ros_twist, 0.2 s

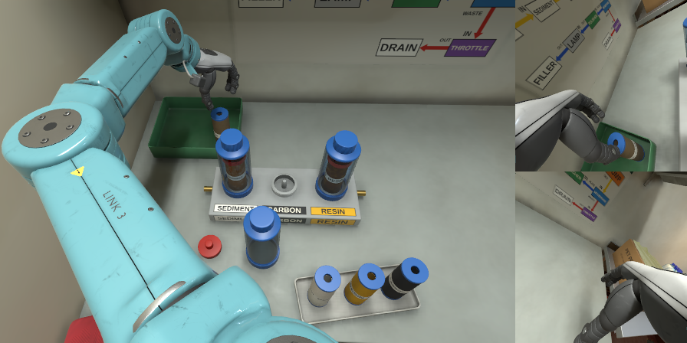R 460 -105 258, 0 0 -100, 100 0 0, 96, tips 15 -12 123, 21 106 124, 4 106 125. L 485 630 196, 1 0 -100, -99 12 -1, 57, tips 15 -11 124, 21 -83 126, 4 -83 125. Base. Camera 71 256 671, 48 32 -82, 53 -85 -2

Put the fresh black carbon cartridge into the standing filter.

right_twist: {linear: {x: 0.000, y: 0.000, z: 0.000}, angular: {x: 0.00, y: 0.00, z: 0.00}}
right_gripper: {position: 0.096}
right_thumb: {thumb_x: 0.000, thumb_y: 0.000, thumb_z: 0.000}
right_index: {index_x: 0.000, index_y: 0.000, index_z: 0.000}
right_middle: {middle_x: 0.000, middle_y: 0.000, middle_z: 0.000}
left_twist: {linear: {x: -0.047, y: -0.172, z: 0.127}, angular: {x: 0.00, y: 0.00, z: -0.61}}
left_gripper: {position: 0.057}
left_thumb: {thumb_x: 0.000, thumb_y: 0.000, thumb_z: 0.000}
left_index: {index_x: 0.000, index_y: 0.000, index_z: 0.000}
left_middle: {middle_x: 0.000, middle_y: 0.000, middle_z: 0.000}
cmd_vel: {linear: {x: 0.000, y: 0.000}, angular: {z: 0.00}}
